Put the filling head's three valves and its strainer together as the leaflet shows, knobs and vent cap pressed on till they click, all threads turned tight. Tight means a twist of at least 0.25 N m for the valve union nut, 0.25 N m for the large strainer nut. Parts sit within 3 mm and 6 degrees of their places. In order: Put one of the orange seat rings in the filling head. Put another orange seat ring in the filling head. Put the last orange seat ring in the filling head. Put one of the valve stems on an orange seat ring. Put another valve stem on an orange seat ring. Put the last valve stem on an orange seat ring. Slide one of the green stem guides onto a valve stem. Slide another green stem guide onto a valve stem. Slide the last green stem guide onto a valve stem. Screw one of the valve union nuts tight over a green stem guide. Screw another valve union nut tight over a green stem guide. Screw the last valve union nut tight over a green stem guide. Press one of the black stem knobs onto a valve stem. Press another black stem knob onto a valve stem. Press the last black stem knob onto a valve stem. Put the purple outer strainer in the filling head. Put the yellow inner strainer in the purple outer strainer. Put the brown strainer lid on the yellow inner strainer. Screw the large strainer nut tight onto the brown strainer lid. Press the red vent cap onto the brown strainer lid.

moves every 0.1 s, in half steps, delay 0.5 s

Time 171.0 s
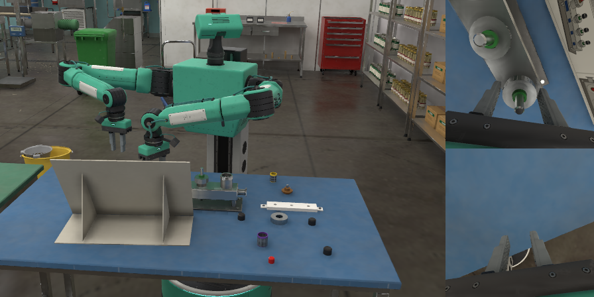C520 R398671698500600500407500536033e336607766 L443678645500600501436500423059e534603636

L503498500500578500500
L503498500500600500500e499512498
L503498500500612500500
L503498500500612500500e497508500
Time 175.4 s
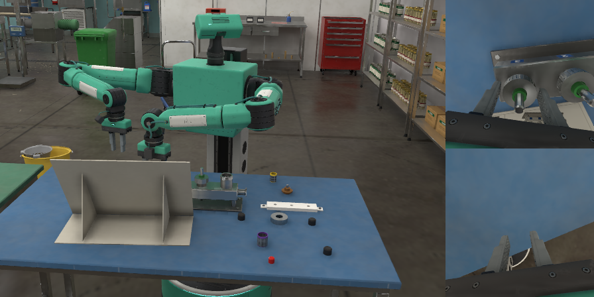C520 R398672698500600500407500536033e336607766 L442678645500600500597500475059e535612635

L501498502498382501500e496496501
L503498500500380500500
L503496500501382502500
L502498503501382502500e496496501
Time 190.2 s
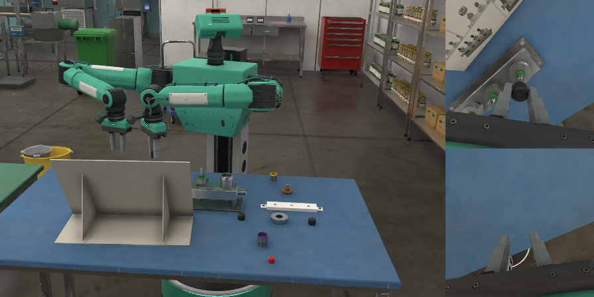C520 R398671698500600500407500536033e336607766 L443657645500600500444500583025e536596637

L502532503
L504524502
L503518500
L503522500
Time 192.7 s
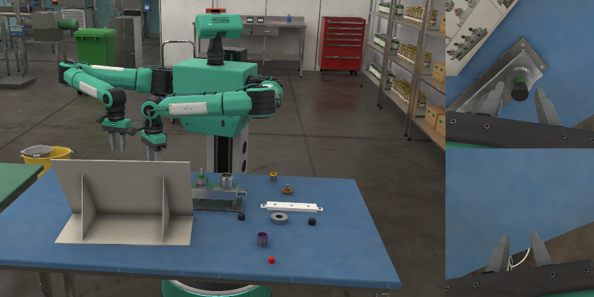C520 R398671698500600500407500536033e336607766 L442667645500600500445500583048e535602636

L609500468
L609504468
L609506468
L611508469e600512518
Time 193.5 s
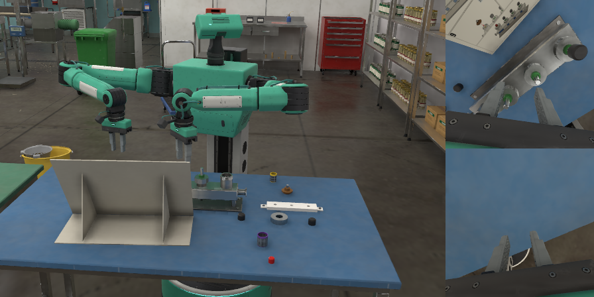C520 R398671698500600500407500536033e336607767 L472658636500600500445500583048e566598636

L605520469e585520540
L607522467
L606522470
L605520469
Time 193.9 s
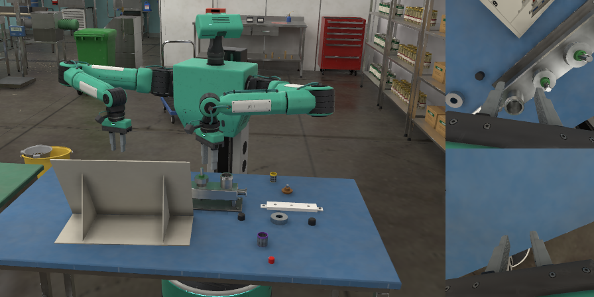C520 R399671698500600500407500536033e336607767 L495660629500600500445500583048e588601642

L605520469
L603520470e559512550
L605520469
L605520469
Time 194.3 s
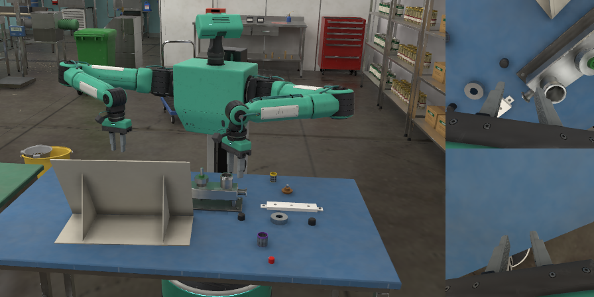C520 R399671698500600500407500536033e336607766 L518665622500600501445499583048e607605651

L605520469
L605520469
L605520469
L607520467
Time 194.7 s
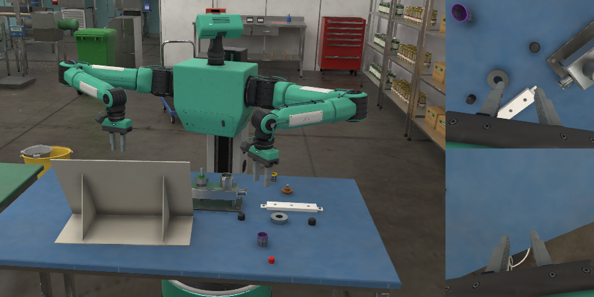C520 R399671698500600500407500536033e336607766 L540669615500600501445499583048e621610662

L602520468
L604520467
L605522469e513502523
L605522469e511502517
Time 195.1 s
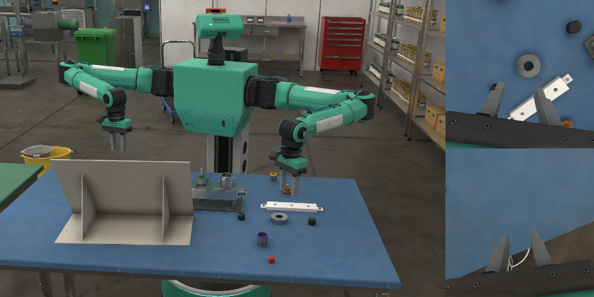C520 R399671698500600500407500536033e336607766 L562674608500600501445499583048e631613672

L602524468e506502511
L596528470e502504503
L578526477
L558524483
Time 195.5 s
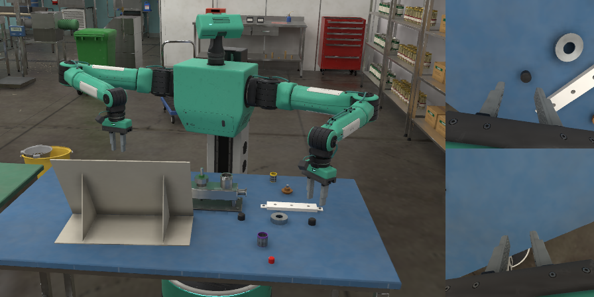C520 R399671698500600500407500536033e336607766 L585679601500600501445499583048e636616679

L532516493
hold
hold
hold
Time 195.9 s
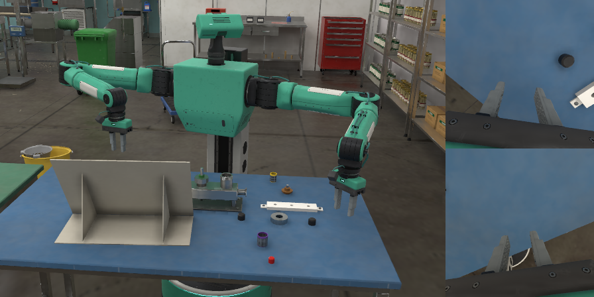C520 R399671698500600500407500536033e336607766 L606684595500600501445499583048e638617682

hold
hold
L497496502
hold
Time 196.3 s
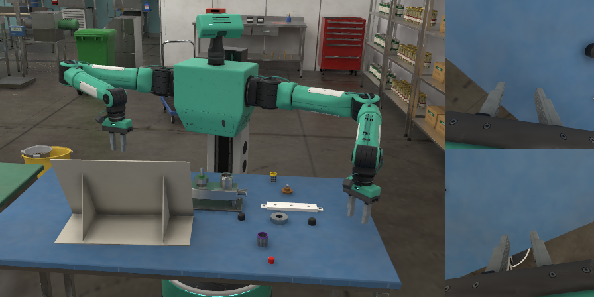C520 R399671698500600500407500536033e336607766 L615688592500600501445500583048e638617682

hold
hold
B501498501
B505491505
B511481511
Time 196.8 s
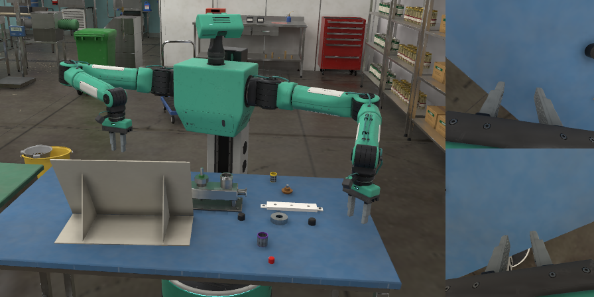C520 R399671698500600500407500536033e336607766 L615688592500600500445500583048e638617682

B518471517
B523463522
B528456527
B532449531
B534446532
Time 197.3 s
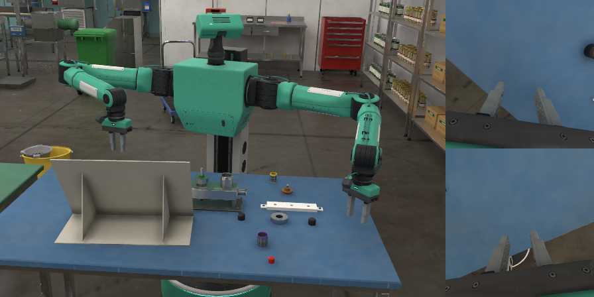C520 R398671697500600500406500535033e335607765 L615688593500600500444500583048e637617682

B535443533
L500498503 B537441535
B536443535
B533447532
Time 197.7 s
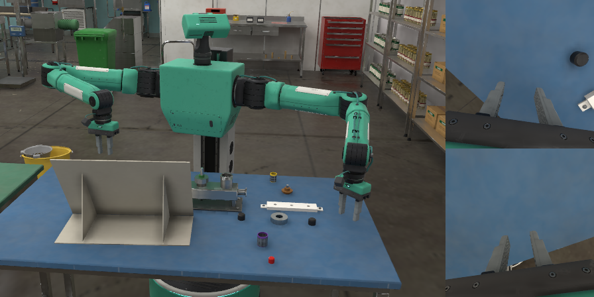C520 R385671687500600500404500529033e318607752 L608688597500600500439500579048e625617687

B530451529
B527457526
L502498503498500501500 B522464522
B517473516
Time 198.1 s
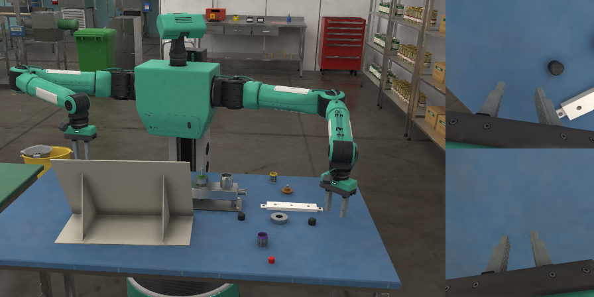C520 R367671670500600500402500520033e294607728 L597688602500600500431500573048e605617694

B510483510
hold
hold
hold
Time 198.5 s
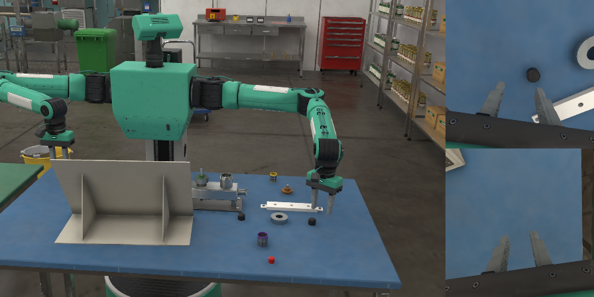C520 R352671654500600500401500511033e275607705 L587688606501600501425500567048e588617698

hold
hold
hold
hold
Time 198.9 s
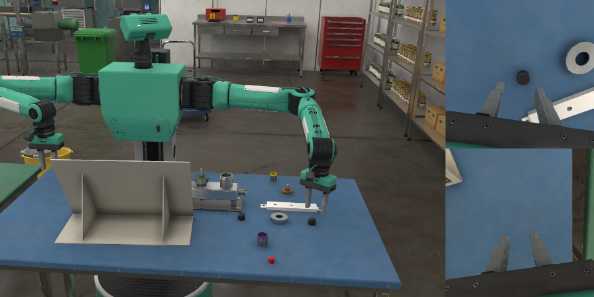C520 R347672647500600500400500508033e268607696 L584688607500600500423500564048e581617700

hold
hold
hold
hold
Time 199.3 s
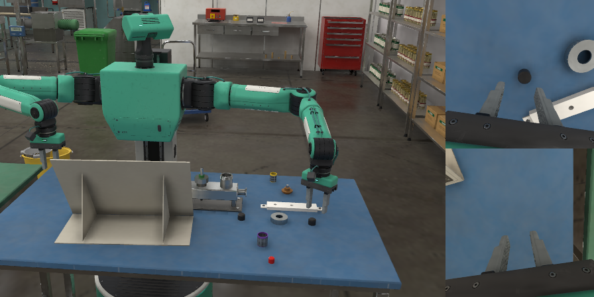C520 R347671647500600500400500508033e268607696 L584688608500600500423500564048e581617700

L488512501
L481528502
L484544502
L493548501
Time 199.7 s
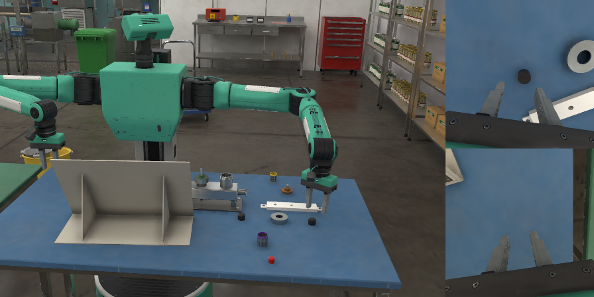C520 R347671647500600500400500508033e268607696 L584688608500600500423500564048e581617700

L498542501
L498526501
L498510501
hold
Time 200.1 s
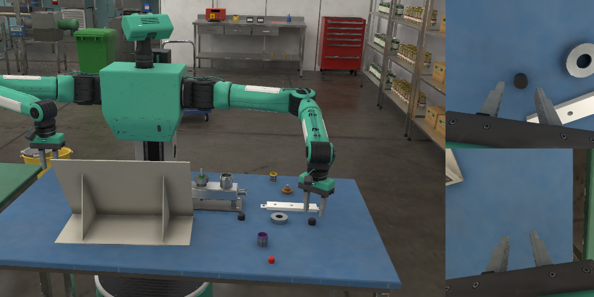C520 R347671647500600500400500508033e268607696 L582692607500600500423500564048e581618699

hold
L498496504500500500462
hold
hold
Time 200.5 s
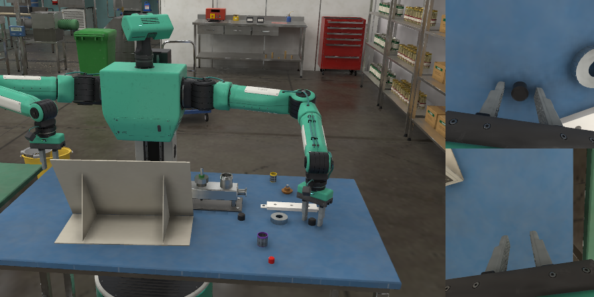C520 R347671647500600500400500508033e268607696 L582701607500600500423500564048e580619697

hold
L498494501
L494478502
L485460507
L460446516
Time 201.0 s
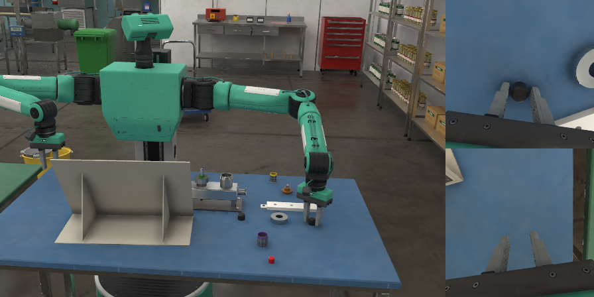C520 R347671647500600500400500508033e268607696 L582701608500600500423500564025e580619698

L433440527
L413442535
L404448540
L401454539
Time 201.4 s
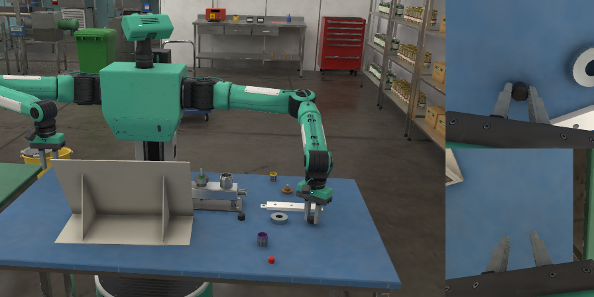C520 R347671647500600500400500508033e268607696 L581698608500600500423500564025e581619698

L403454538
L401454539
L400452541
L400454541
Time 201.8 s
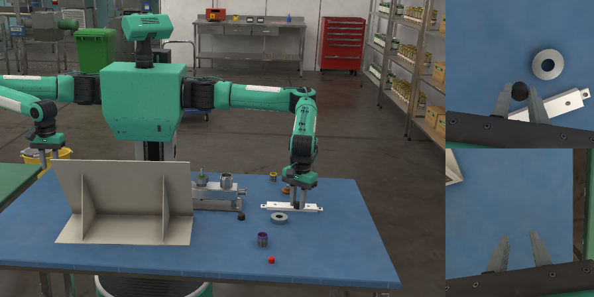C520 R347671648500600500400500508033e268607696 L566686613500600500423501564025e582618704

L401454539
Re502502499 L403456538e494484469
L400456538500500500500
L401454539
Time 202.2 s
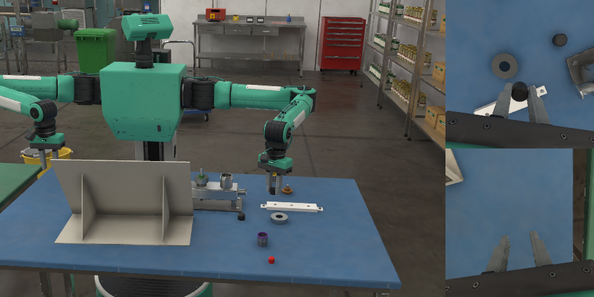C520 R347671647500600500400500508033e268607696 L546677620500600500423500564025e583617707

L401456539
L401456539
L401460539
L401472539e470474429
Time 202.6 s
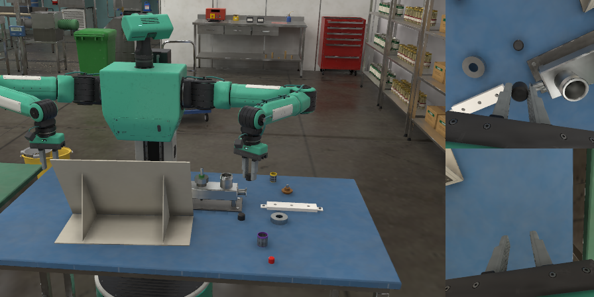C520 R347671647500600500400500508033e268607696 L525668628500600499423500564025e582616703

L407486537e464472429
L427500530
L452508520
L477506510
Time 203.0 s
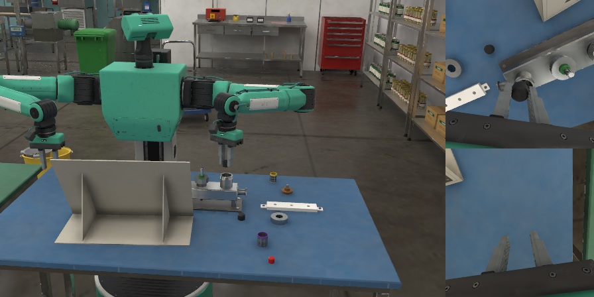C520 R347671647500600500400500508033e268607696 L504659635500600499423501564025e579612694

L494502505
hold
hold
hold
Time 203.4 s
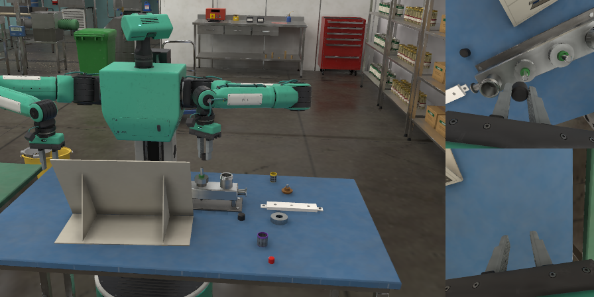C520 R347672647500600500400500508033e268607696 L487657642501600500423501564025e573607680

hold
L501500502
hold
L501500502
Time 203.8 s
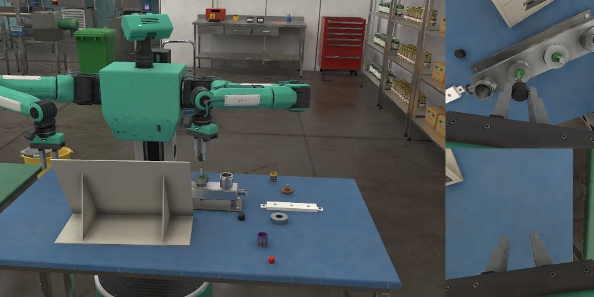C520 R347671647500600500400500508033e268607696 L485657642500600500423500564025e572607678

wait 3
L500516500
L499534498
L499540498
L500536500
L501528502
L500520503
